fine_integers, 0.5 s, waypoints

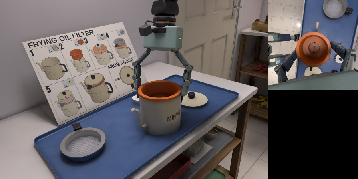R 434 43 940, -7 27 -96, 97 23 -1, 132. Camera 117 508 1221, 60 -67 -43, -77 -64 -8
43412,4261,94004,-18094,-22749,-2464,13176

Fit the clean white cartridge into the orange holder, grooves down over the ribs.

45889,2902,97151,-19871,-21398,-2894,12839
